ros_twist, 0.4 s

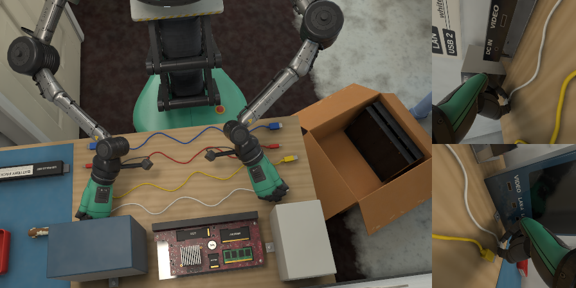R 641 -288 14, 5 -59 -81, 100 2 5, 5, tips 12 31 125, 16 59 126, 6 43 74, -10 41 66, -22 39 60. L 636 212 14, 5 59 -80, -100 0 -6, 6, tips 12 -31 125, 16 -59 126, 6 -44 75, -10 -40 66, -22 -39 60. Base. Camera 883 12 1004, -37 5 -93, 13 99 0

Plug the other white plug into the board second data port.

right_twist: {linear: {x: 0.000, y: 0.000, z: 0.000}, angular: {x: 0.00, y: 0.00, z: 0.00}}
right_gripper: {position: 0.000}
right_thumb: {thumb_x: 0.010, thumb_y: 0.073, thumb_z: -0.033}
right_index: {index_x: 0.015, index_y: -0.070, index_z: -0.036}
right_middle: {middle_x: 0.000, middle_y: -0.002, middle_z: -0.008}
right_ring: {ring_x: 0.000, ring_y: -0.001, ring_z: -0.010}
right_little: {little_x: 0.002, little_y: 0.000, little_z: -0.008}
left_twist: {linear: {x: 0.000, y: 0.000, z: 0.000}, angular: {x: 0.00, y: 0.00, z: 0.00}}
left_gripper: {position: 0.000}
left_thumb: {thumb_x: 0.007, thumb_y: -0.066, thumb_z: -0.034}
left_index: {index_x: 0.015, index_y: 0.072, index_z: -0.037}
left_middle: {middle_x: 0.000, middle_y: 0.000, middle_z: -0.011}
left_ring: {ring_x: 0.002, ring_y: 0.000, ring_z: -0.010}
left_little: {little_x: 0.001, little_y: -0.001, little_z: -0.009}
cmd_vel: {linear: {x: 0.000, y: 0.000}, angular: {z: 0.000}}
